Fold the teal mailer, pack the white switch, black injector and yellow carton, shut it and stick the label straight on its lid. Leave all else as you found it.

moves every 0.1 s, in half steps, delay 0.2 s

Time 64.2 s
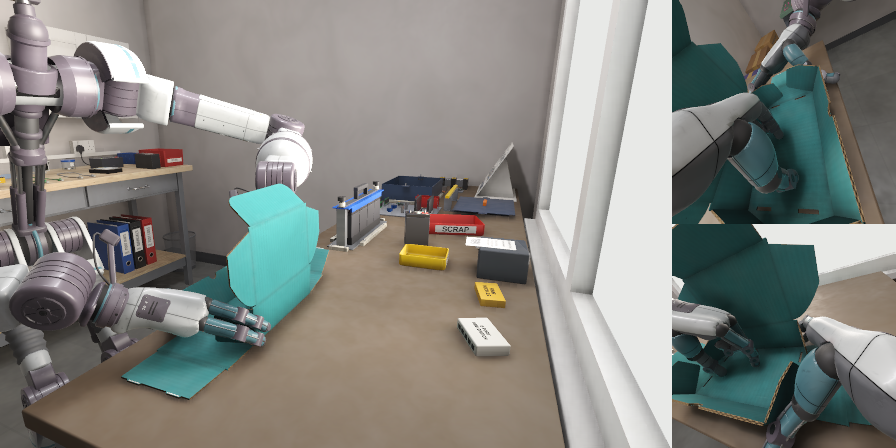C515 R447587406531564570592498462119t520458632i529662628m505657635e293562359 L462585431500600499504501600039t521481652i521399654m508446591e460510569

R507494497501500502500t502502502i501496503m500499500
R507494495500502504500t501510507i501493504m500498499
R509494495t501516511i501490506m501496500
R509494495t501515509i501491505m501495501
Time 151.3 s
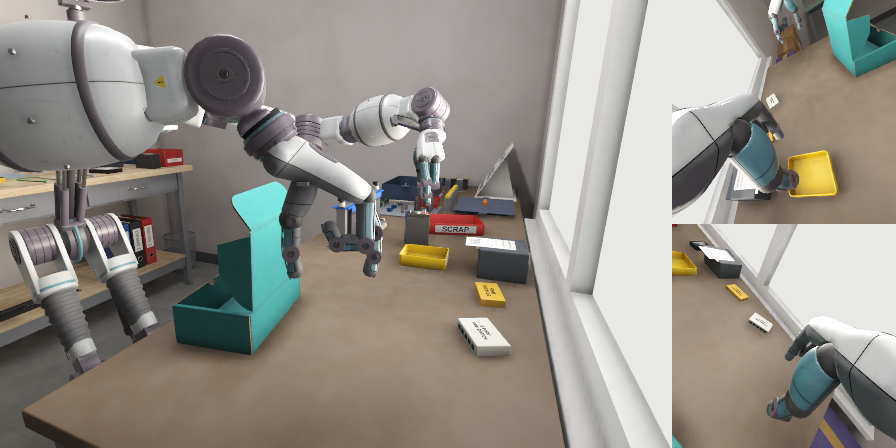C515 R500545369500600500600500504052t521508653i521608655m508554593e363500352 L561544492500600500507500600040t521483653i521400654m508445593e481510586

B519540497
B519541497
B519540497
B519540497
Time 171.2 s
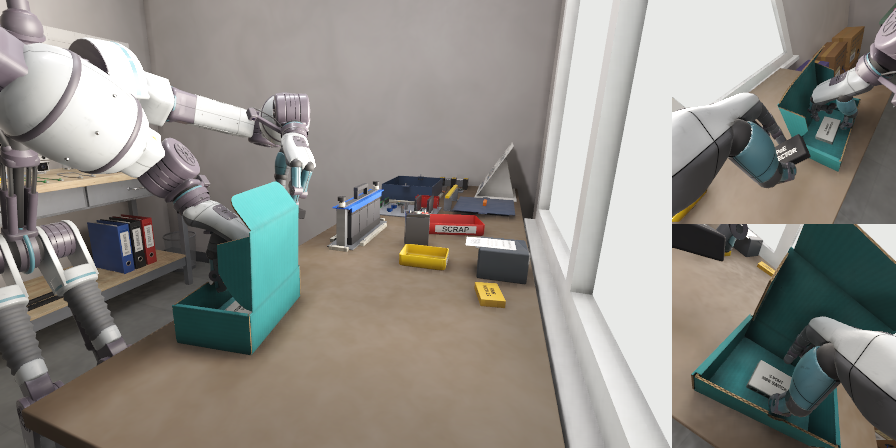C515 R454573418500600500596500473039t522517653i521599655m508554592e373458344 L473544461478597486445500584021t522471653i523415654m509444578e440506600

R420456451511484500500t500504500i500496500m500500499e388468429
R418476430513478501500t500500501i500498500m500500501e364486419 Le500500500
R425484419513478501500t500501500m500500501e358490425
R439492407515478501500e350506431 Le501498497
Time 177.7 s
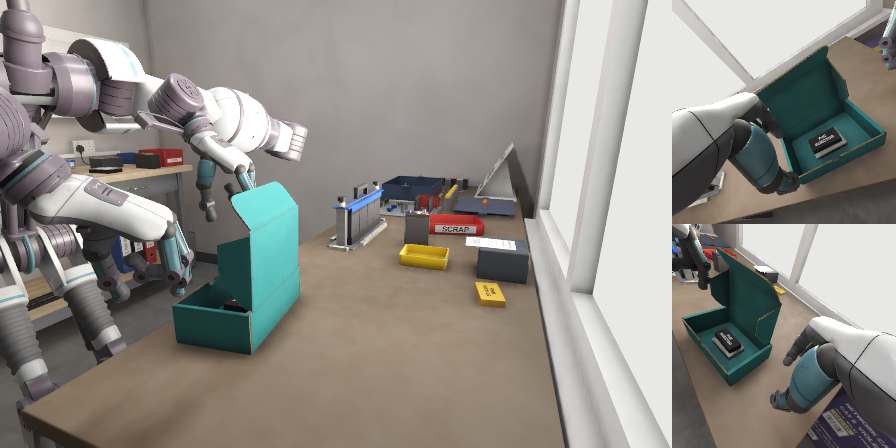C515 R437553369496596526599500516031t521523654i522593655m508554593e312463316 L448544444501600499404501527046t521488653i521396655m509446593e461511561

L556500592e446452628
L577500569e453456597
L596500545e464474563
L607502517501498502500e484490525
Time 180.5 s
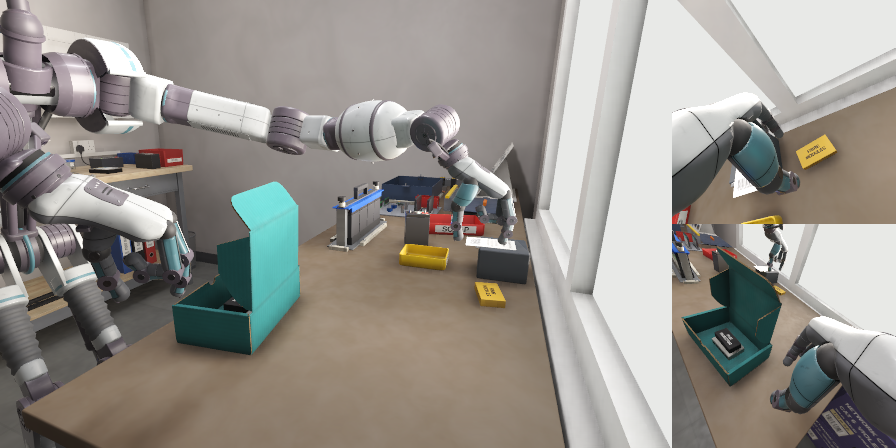C515 R437553369496597526599500516031t521523654i522593655m508554593e312463316 L582562446499600500403499522046t521488653i521396655m509446593e468508524

hold
hold
hold
L491526471500500500500e498502477
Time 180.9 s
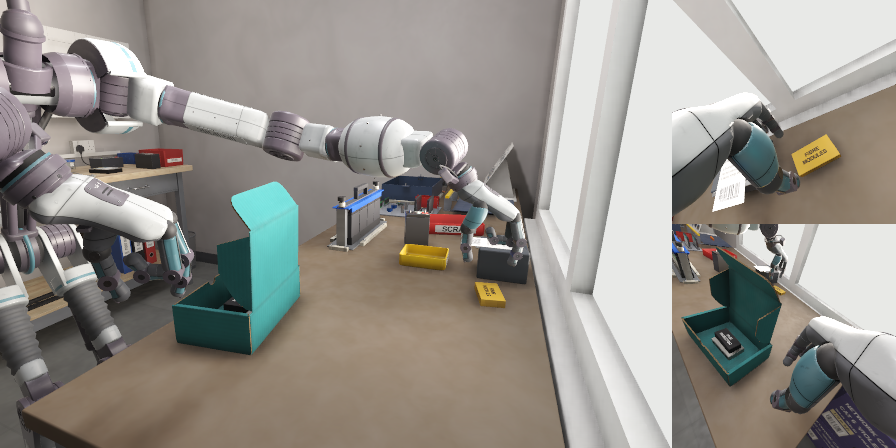C515 R437553368496597526599500516031t521523654i522593655m508554593e312463316 L586570445500600500403500522046t521488653i521396655m509446593e468509520

L486548446
L486558446
L492552469
L496544489
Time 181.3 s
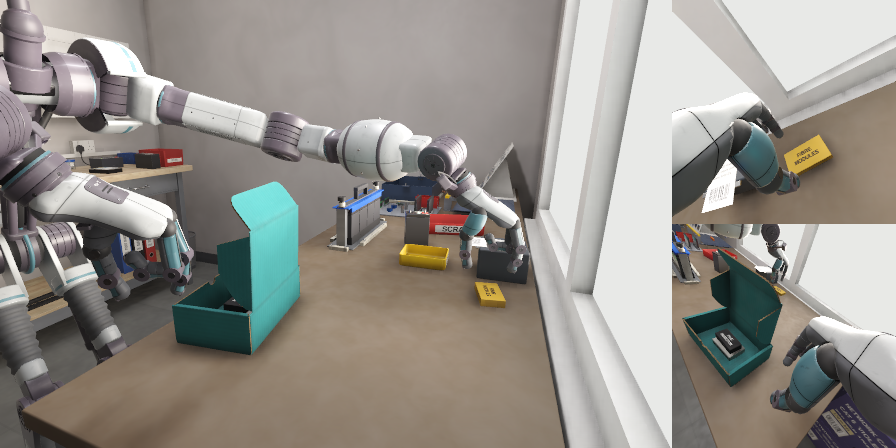C515 R437553369496597526599500516031t521523654i522593655m508554593e312463316 L584575439500600500403500522046t521488653i521396655m509446593e466511513

L497536499
L501522502
hold
hold
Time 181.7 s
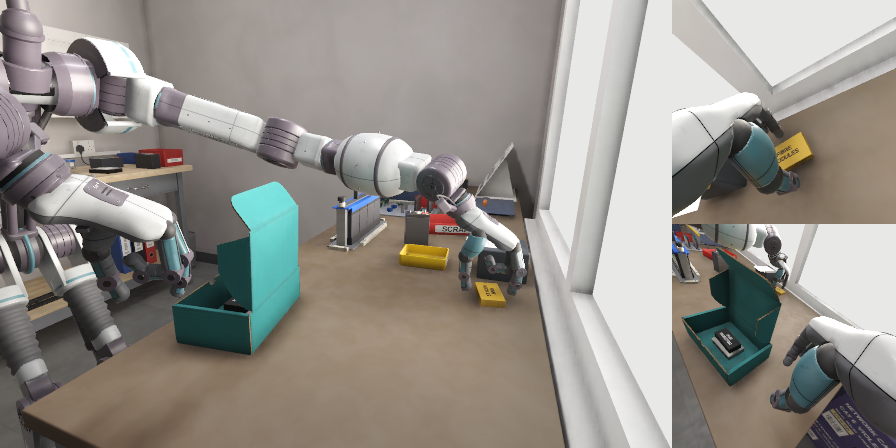C515 R437553369496597526599500516031t521523654i522593655m508554593e312463316 L583584437500600500402500522046t521488653i521396655m509446593e465514509

hold
Lt500494500i500503500
Lt500492500i500505500
hold
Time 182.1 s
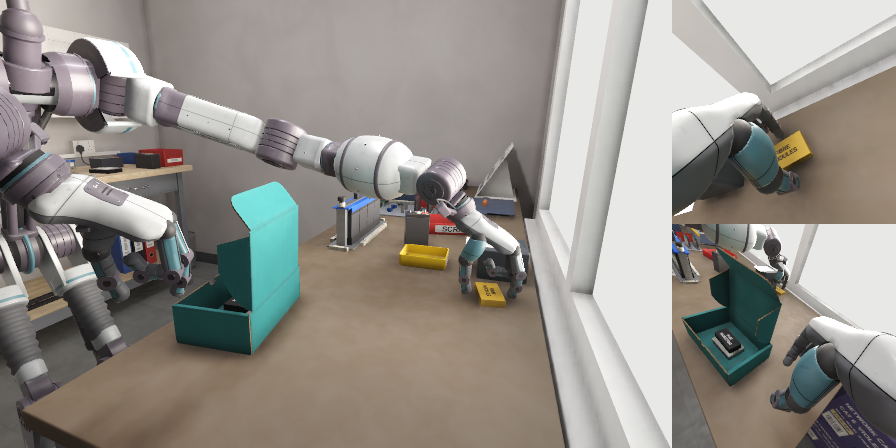C515 R437553368496597526599500516031t521523654i522593655m508554593e312463316 L583584436500600500403500522046t521487653i521396655m509446593e465514509

Lt500496500i500505500
Lt500497500i500505500
Lt500497500i500505500
Lt500497500i500505500
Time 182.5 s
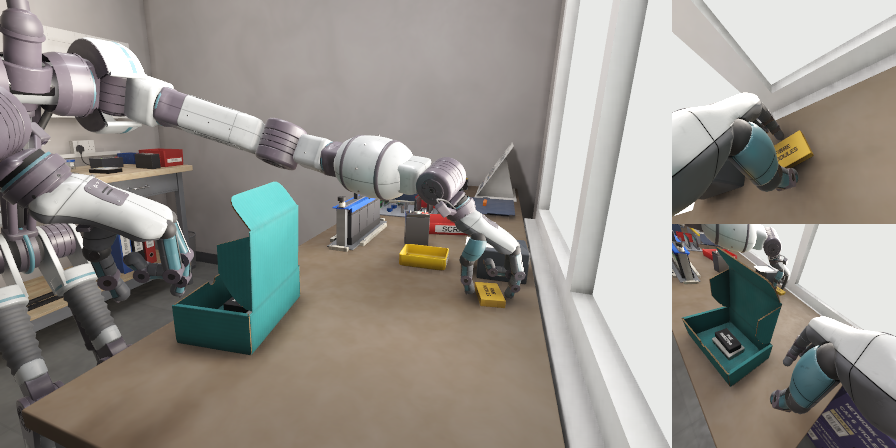C515 R437553369496597526599500516031t521523654i522593655m508554593e312463316 L583584436500600500403500522036t521480653i521402655m509446593e465514509

Lt500497500i500505500
Lt501497500i501505500
Lt501496500i501505500
Lt500501500i500501500
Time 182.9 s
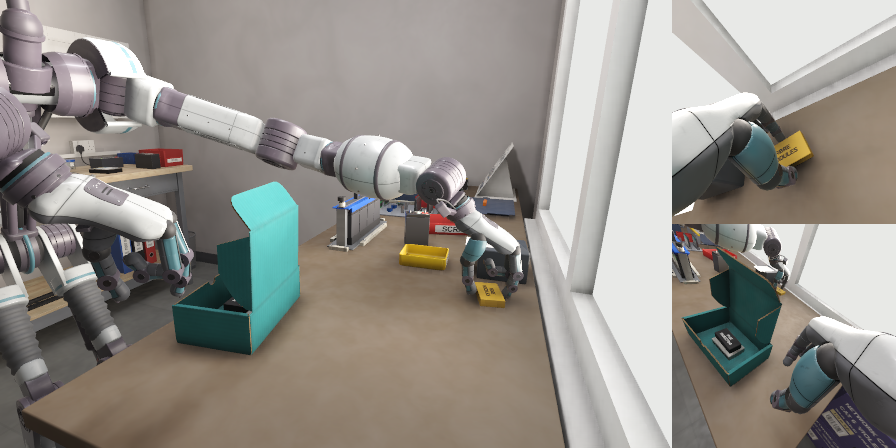C515 R437553369496597526599500516031t521523654i522593655m508554593e312463316 L583584436500600500403500522029t521476653i522408655m509446593e465514509

Lt500498499i500503499m500500499
Lt500494499i500507499m500500496
Lt501492499i501507499
Li501507499m500500496
Lt500492499i501507499m500500496
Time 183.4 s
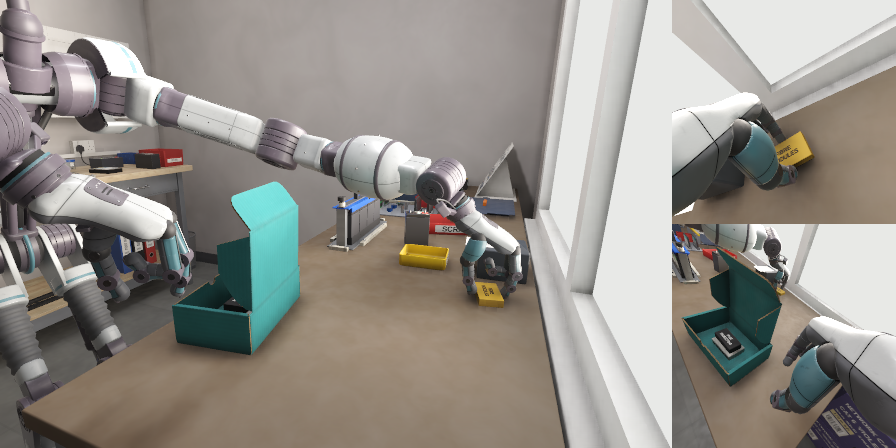C515 R437553369496597526599500516031t521523654i522593655m508554593e312463316 L583584436500600500403500522026t521476653i522411655m509446590e465514509

Lm500500496
Lm500500496
hold
L496476501m500500496
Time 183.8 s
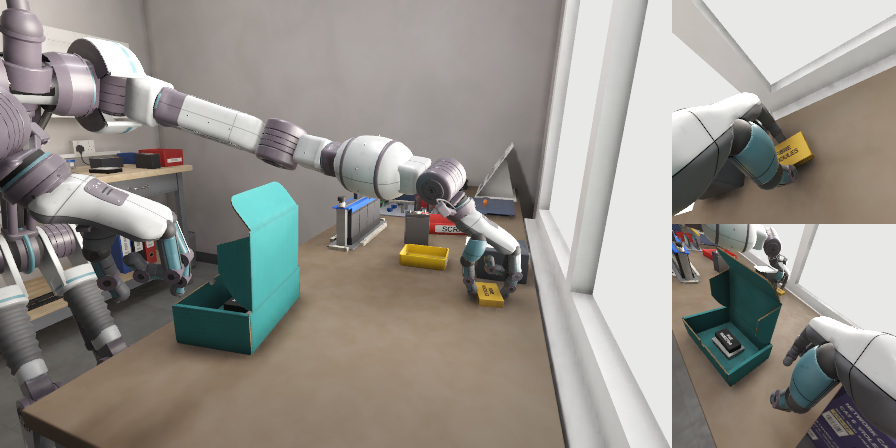C515 R437553369496597526599500516031t521523654i522593655m508554593e312463316 L583584436500600500403500522026t521475653i522411655m509446585e465514509

L488434502500502500500
L475400507m500500497e514470572
L456394514m500499498e512470588
L435410520e505478599
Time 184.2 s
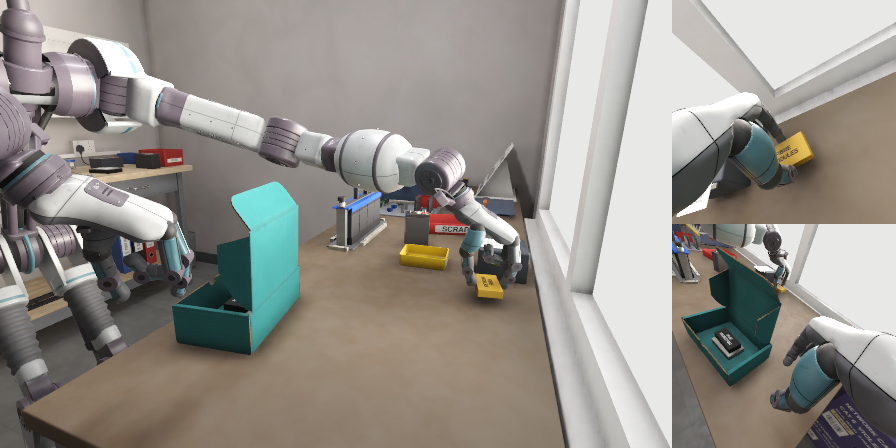C515 R437553368496596526599500516031t521523654i522593655m508554593e312463316 L581573437500600500403500523026t521475653i522411655m509446581e467511517

L417432523e497490604
L403456526e491498606
L393474528e485502602
L389486529500502504500e480504595
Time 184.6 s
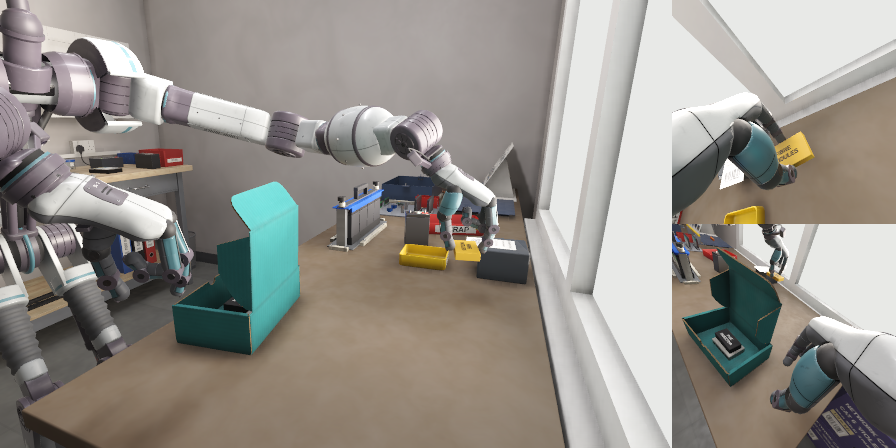C515 R437553369496596526599500516031t521523654i522593655m508554593e312463316 L568559441501600500403501523026t521475653i522411655m509445579e467508533

L387492530e478502588
L388498532e475502582
L387502530e475500576
L387502530e475498569
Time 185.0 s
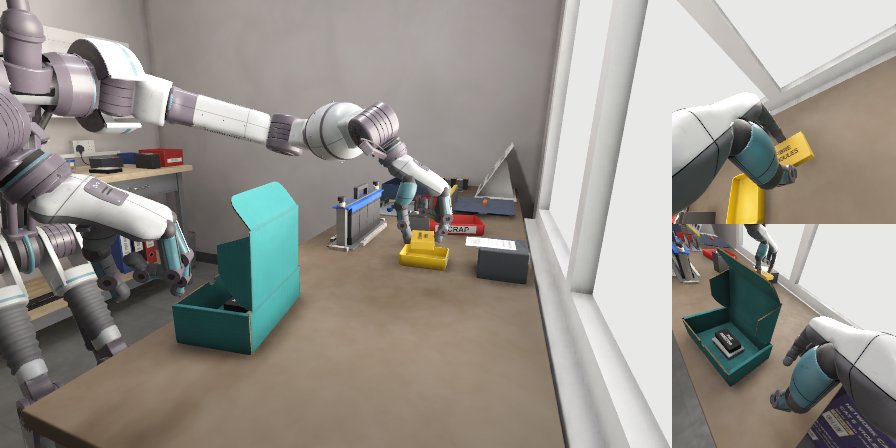C515 R437553369496596526599500516031t521523654i522593655m508554593e312463316 L546556447501600500403501524026t521475653i522411655m509445579e464509553

L385504531501502504500e474498566
L387500530e475494563
L387500530e475494559
L387502530e476492554
